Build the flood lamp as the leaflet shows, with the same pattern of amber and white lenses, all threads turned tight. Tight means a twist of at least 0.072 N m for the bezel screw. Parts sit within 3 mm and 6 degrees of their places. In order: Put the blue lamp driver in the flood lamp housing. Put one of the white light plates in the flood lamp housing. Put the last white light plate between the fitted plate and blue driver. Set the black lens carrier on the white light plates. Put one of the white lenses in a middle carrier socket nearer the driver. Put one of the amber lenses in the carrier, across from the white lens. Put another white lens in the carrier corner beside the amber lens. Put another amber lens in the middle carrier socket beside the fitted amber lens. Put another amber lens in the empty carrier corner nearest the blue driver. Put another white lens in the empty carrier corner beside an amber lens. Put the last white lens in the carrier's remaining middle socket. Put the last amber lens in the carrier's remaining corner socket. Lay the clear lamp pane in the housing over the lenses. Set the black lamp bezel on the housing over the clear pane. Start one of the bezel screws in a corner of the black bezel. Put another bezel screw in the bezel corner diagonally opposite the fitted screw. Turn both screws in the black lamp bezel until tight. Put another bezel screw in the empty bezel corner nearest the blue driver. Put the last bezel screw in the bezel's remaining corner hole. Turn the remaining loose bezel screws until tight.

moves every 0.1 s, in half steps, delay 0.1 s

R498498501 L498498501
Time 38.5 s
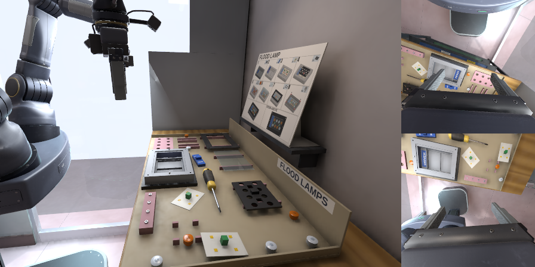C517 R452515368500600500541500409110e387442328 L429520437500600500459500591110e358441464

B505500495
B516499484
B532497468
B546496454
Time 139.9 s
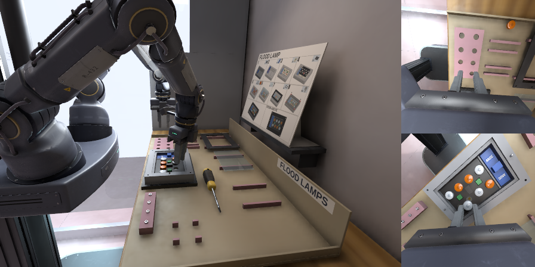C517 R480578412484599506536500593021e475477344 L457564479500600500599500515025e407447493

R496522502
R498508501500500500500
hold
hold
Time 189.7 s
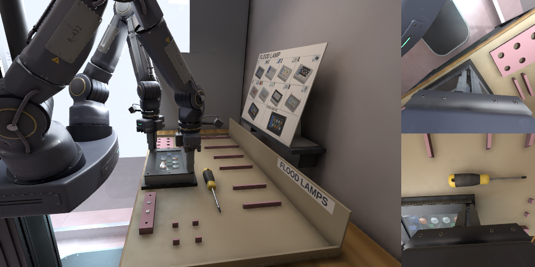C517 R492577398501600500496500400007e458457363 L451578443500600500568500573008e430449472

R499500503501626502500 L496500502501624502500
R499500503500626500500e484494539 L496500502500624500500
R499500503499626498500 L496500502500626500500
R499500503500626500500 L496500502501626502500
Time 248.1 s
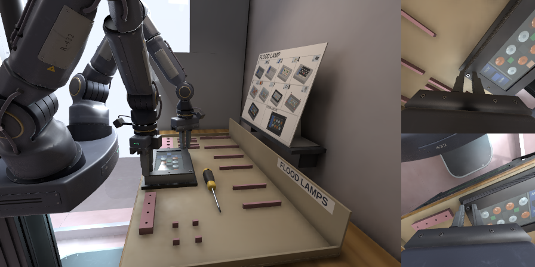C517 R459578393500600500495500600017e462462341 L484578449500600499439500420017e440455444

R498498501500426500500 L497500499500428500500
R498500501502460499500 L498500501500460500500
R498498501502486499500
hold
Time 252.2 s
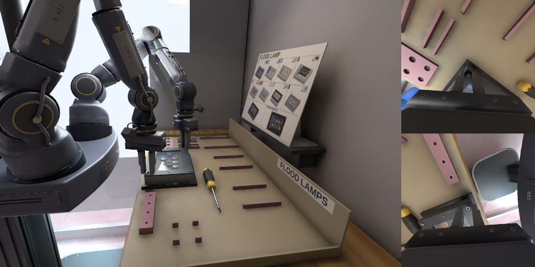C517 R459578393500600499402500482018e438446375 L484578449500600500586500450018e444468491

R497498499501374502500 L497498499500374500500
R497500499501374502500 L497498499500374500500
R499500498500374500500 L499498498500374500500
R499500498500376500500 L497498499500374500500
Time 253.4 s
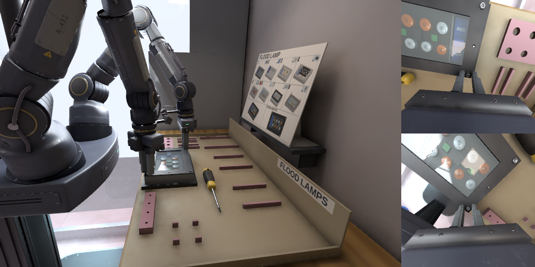C517 R459578393500600500593500462018e453453353 L484578449500600500454500589018e442456467

R498500501500376500500 L498498501500374500500
R497498499500374500500 L497498499500374500500
R497498499500374500500 L497500499500376500500
R497498499500374500500 L498498501500376500500
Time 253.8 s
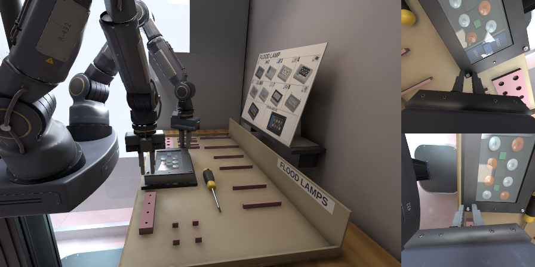C517 R459578393500600500587500549018e457456346 L484578449500600500402500519018e441455456

R498500501500376500500 L498498501500376500500e498498458
R498500501500376500500 L497498499500376500500
R498500501500374500500 L498500501500376500500
R500498500500376500482 L498500501500378500482
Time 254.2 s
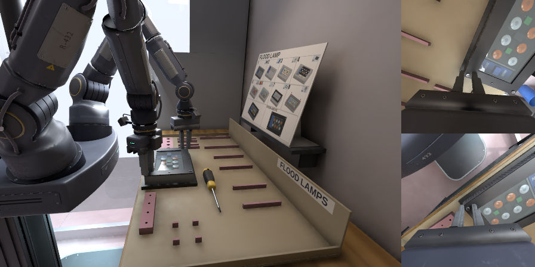C517 R459578393500600500517500599018e461461341 L484578449500600500424500435018e440454447

R497498499500400500500 L498498501500402500500
R498500501500426500500 L497498499500426500500
R498500501500462500500 L498498501502462499500
L498500501502486499500
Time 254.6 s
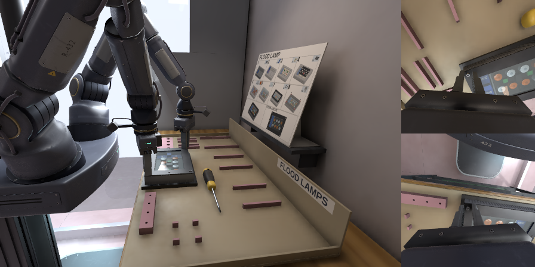C517 R459578393500600500455500589018e464464339 L484578449500600500478500403018e439455439

L498500501500498500500
hold
hold
hold
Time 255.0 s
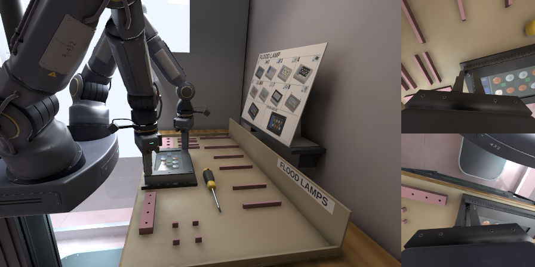C517 R459578393500600500453500588008e463464339 L484578449500600500480500402010e440456439

hold
hold
R498498501500524500500e500500500 L498498501500524500500
R498498501500552500500 L498498501500554500500
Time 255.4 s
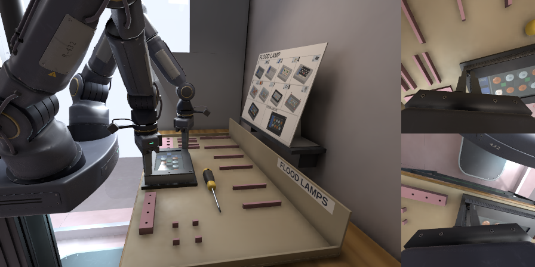C517 R459578393500600500454500589008e463464339 L484578449500600500479500402008e440455440

R496498502499586498500 L498498501500588500500
R496498502499610498500 L498498501499610498500
R496498502500624500500 L498498501499624498500e505496560
R496498502502626499500 L498498501500626500500
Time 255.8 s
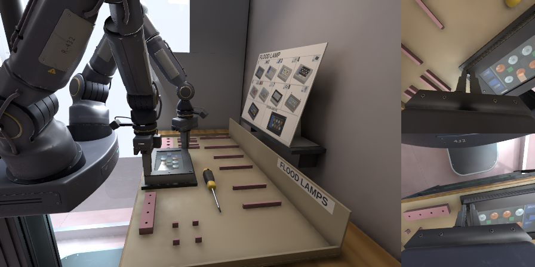C517 R459578393500600499516501599008e461460343 L484578449500600500424500435008e440454449

R496498502500626500500 L497498499500624500500
R496498502500624500500e485484521 L497498499500624500500
R496498502500626500500 L497498499498624501500
R497498503500624500500 L497498499498624501500
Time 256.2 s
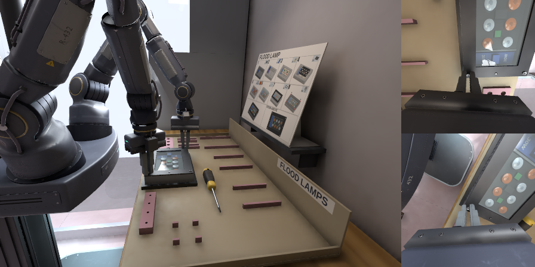C517 R459578393500600500592500540008e457456348 L484578449500600500404500529008e441455459

R497498503500626500500 L497498499500626500500
R499498503502628499500 L497498499500628500500
R499498503502628499500 L497498499500626500500
R499498503502626499500 L497498499500626500500
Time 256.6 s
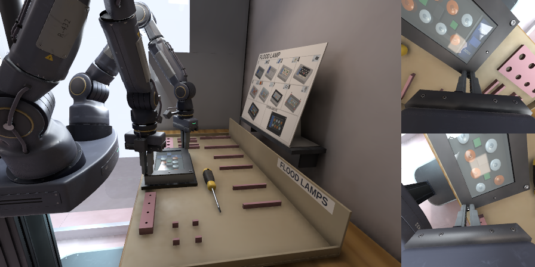C517 R459578393500600500593500463008e453452354 L484578449500600500453500588008e442456469

R499498503499626498500 L497498499500626500500
R499498503499626498500 L498498501500624500500e504520552
R499498503500626500500 L498498501500624500500
R499498503502626499500 L498498501501624502500
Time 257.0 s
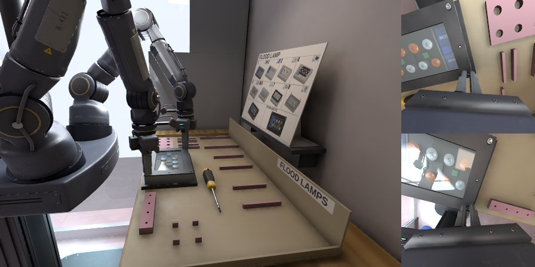C517 R459578393500600499529499404008e448449362 L484578449501600500539500592008e443460479

R499498503501626497500 L498498501501626502500
R498498501501626497500e477492533 L498498501500626500500
R498498501500626500500 L498498501500626500500
R498498501500626500500 L498498501500626500500
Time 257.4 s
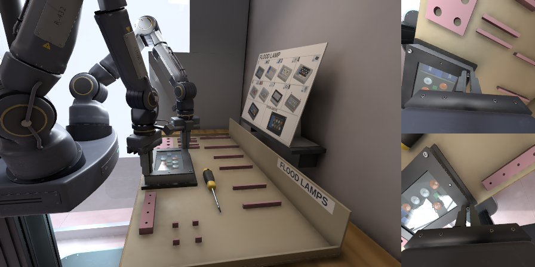C517 R459578393500600500444500417008e443447369 L484578449500600500596500527008e444464486

R498498501500626500500 L498498501500626500500
R498498501499626498500 L498498501500626500500
R498498501499624498500 L498498501500624500500
R498498501499620498510 L498498501500622500510
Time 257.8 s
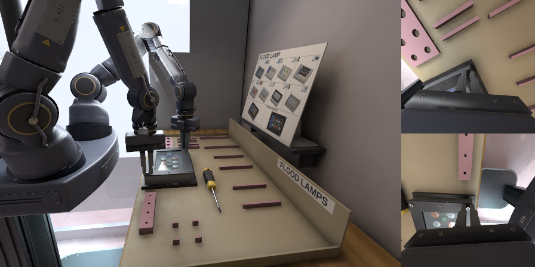C517 R459578393500600499400500492008e437446377 L484578449500600500582500442008e444469493

R498498501502602499500 L498498501499602498500
R498498501502570499500 L498498501499570498500
R498498501500514500500 L497498499500516500500
R498498501500462500500 L497500497500464500500e501500497
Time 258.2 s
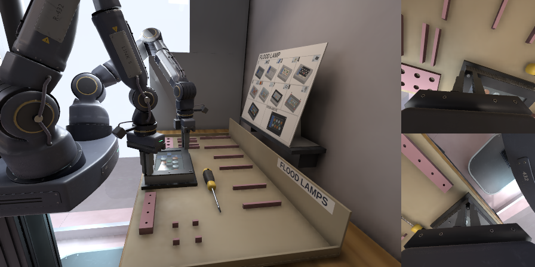C517 R459578394500600500415500552016e434446381 L484578449501600500532500405018e444471496

R499500498500416500500 L499500498500416500500
R497500497500388500500e527502461 L497500499500388500500
R497500497500374500500 L499498498500376500500
R499498498500376500500 L497498499500376500500
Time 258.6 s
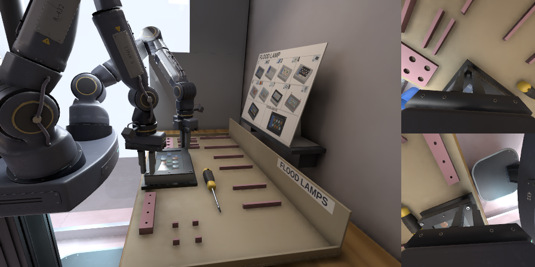C517 R459578394500600500400500493018e438446375 L484578449500600500581500441018e444468492

R499498498500374500500 L499498498500374500500
R499498498500376500500 L497498499500374500500
R497500499500374500500 L497498499500374500500
R498500501500374500500 L497498499500372500500
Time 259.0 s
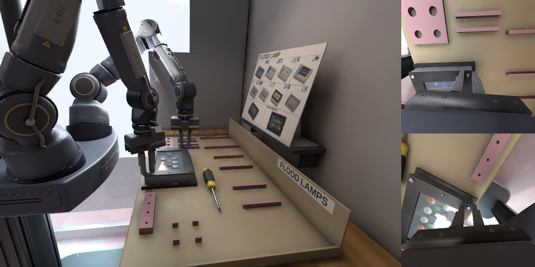C517 R459578393500600500452500412018e443447367 L484578449500600500593500536018e443463485

R498500501500374500500 L499498498500372500500
R499498498500376500500e532514457 L500498500500374500500
R497498499500374500500 L498498501500374500500
R497498499500374500500 L497498499500374500500
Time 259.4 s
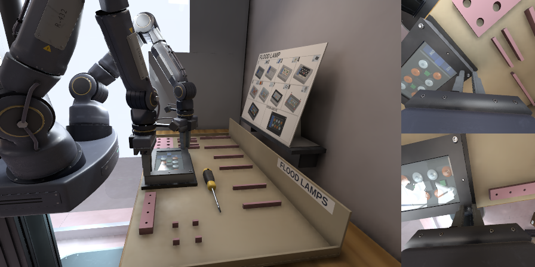C517 R459578393500600500528500404018e449449359 L484578449500600500540500591018e443459476

R497500499498374501500 L497498499500374500500
R498500501500374500500 L497498499500374500500
R500498500500376500500 L498500501500374500500
R497498499500376500500 L497500499500374500500e499494461
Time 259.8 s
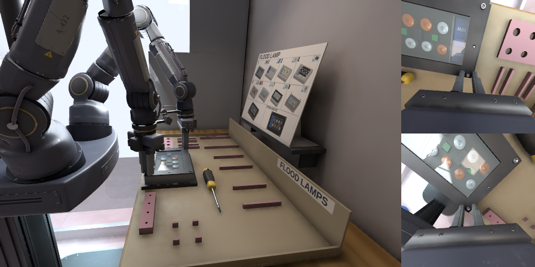C517 R459578393500600500592500462018e454453352 L484578449500600500454500589018e442456467

R497500499500374500500 L497498499500374500500
R498500501500372500500 L498498501500374500500
R498498501500374500500 L500498500500376500500
R498498501500372500500 L500498500500374500500
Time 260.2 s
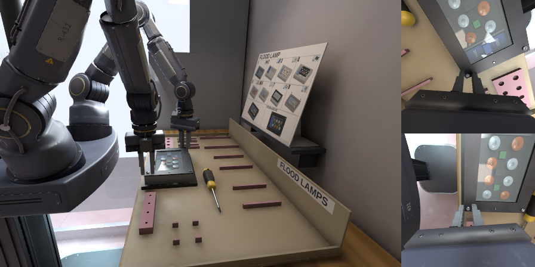C517 R459578393500600500581500558018e458457346 L484578449500600500400500508018e441455458

R497500499500376500500 L497498499500376500500
R497500499500376500500 L497498499500376500500
R497498499500374500500 L497500499500376500500
R500498500500380500482e520526475 L498500501500382500482
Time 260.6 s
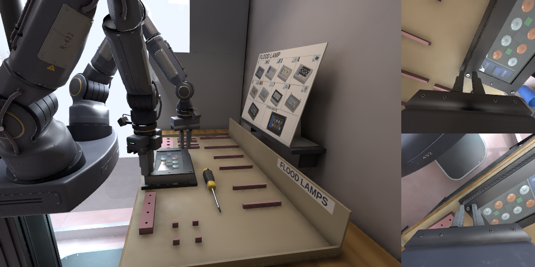C517 R459578393500600500517500599018e461461341 L484578449500600500424500435018e440454447

R498500501500400500500 L498500501500400500500
R498500501500428500500 L498498501500426500500
R498498501500460500500 L498498501502460499500
hold
